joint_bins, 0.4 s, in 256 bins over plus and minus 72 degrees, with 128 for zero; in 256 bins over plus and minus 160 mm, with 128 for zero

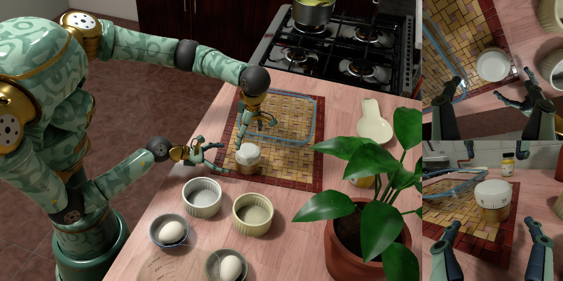R joints 11 -4 -50 97 -37 -43 132, 403 126 42, 89 36 -30, 38 -93 0, 80, tips 0 -46 96, 0 45 97. L joints 68 31 -57 81 66 -105 105, 461 150 111, 0 0 -100, -44 -90 0, 80, tips 0 46 96, 0 -45 97. Torso joints 504. Camera 546 -549 776, -18 69 -70, 97 26 1

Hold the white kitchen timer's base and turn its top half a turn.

130 127 129 124 128 130 128 247 128 128 128 128 128 128 127 128 128 128 127 130 128 245 128 128 128 128 128 128 128
